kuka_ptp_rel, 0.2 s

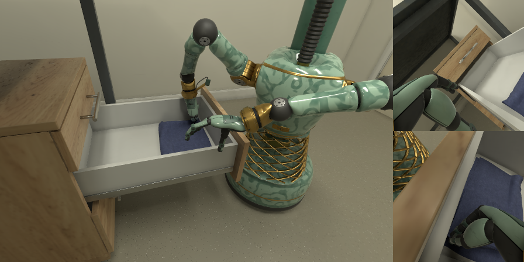R joints 137 20 -67 135 66 -42 -151, 123 -347 341, -54 -7 -84, 76 39 -52, 0, tips 12 36 105, 15 42 105, 4 37 104. L joints 117 2 65 88 55 14 -110, 421 -170 483, 22 -39 -89, -43 78 -45, 81, tips 13 10 103, 18 -89 104, 3 -89 105. Torso joints 128. Camera 804 -10 820, -73 -36 -59, -47 88 4

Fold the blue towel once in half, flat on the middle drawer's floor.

R: PTP_REL {A1 0.40, A2 -0.11, A3 0.18, A4 1.64, A5 1.11, A6 2.59, A7 -2.33}
